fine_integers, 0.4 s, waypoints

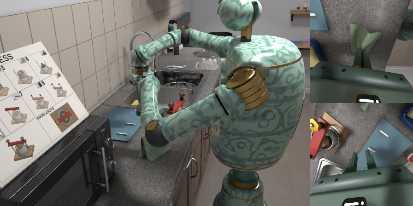R 485 -187 185, 0 0 -100, 78 63 0, 25. L 406 6 104, 1 0 -100, -95 30 -1, 3. Base. Camera 128 1126 726, 20 -90 -39, -98 -21 -4
48456,-18739,18547,13599,28310,19,2548,40561,612,10359,-18509,25279,-12,263,0,0,0

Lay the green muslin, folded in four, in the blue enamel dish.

48457,-18754,18546,13600,28310,20,2548,44640,1080,17768,-18323,24717,-1015,0,2,-11,-2
